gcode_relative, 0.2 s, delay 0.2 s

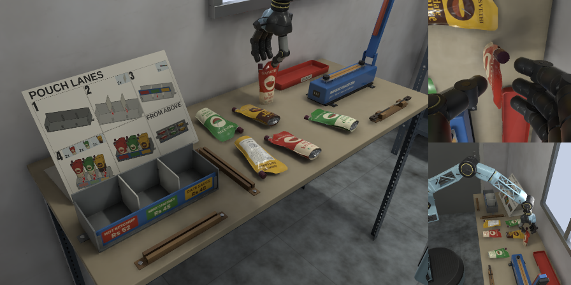R 812 -440 177, 13 -4 -99, 95 -28 14, 33, tips 0 -29 175, 30 27 178, 0 27 178, -30 28 178. Base. Camera 197 632 642, 52 -64 -56, -78 -63 0

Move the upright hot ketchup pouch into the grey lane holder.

G91 G1 X-0.2 Y0.0 Z-8.6 A0.0 B0.0 C0.0 S22.8
M100 (thumb) 0.0 2.0 -0.1
M100 (index) 0.0 -1.7 0.0
M100 (middle) 0.0 -1.8 0.0
M100 (ring) 0.0 -1.8 0.0
